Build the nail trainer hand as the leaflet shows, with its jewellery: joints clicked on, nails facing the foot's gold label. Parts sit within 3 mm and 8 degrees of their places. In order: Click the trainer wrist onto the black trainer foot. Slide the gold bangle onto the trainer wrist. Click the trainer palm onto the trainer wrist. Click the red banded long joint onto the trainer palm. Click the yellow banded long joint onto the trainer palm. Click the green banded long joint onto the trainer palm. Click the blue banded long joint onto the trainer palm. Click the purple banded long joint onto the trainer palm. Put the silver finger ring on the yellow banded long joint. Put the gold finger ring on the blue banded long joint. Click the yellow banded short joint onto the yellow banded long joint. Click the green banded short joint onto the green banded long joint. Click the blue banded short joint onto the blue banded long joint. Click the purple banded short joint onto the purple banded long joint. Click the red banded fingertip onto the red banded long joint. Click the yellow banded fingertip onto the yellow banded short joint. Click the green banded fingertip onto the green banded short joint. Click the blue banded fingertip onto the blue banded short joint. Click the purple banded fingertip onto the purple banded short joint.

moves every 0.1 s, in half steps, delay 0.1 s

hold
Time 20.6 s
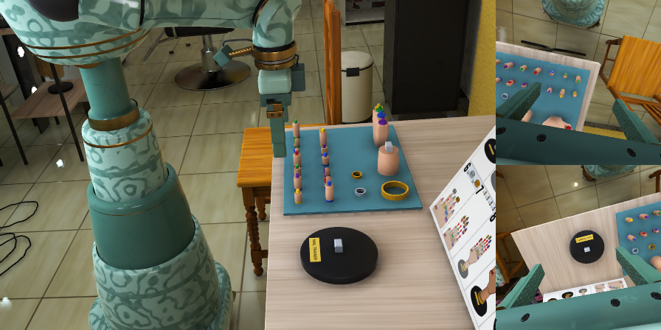C531 R504607445500600501509499600110e437533424 L502617566499600500509500600110e436570592

Le504500509
Le511500524
Le515500532
hold
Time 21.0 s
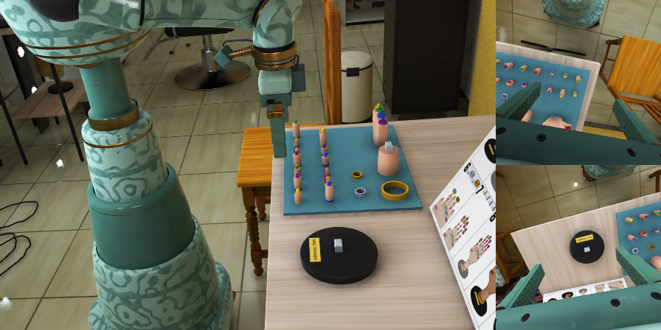C531 R504608445500600501509499600110e437533424 L502617566499600500509500600110e437570594

R498498500 L500498500
hold
hold
hold
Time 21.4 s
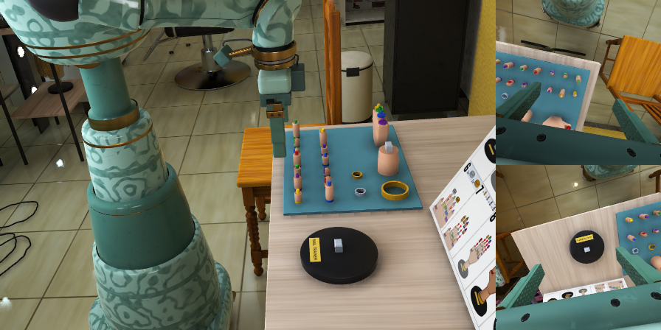C531 R504607445500600501509499600110e437533424 L502617566499600500509500600110e438570596

hold
B500497498
B501490493
B502481486
B502473481
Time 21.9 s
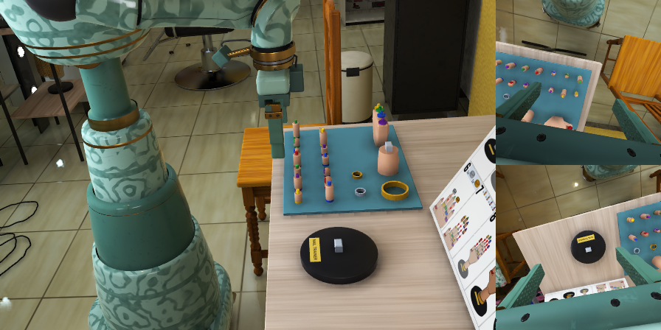C531 R503607443500600500510500600110e436533422 L502617564499600499510501599110e439570594

B502467476
B502461472
B502456469
B502454467
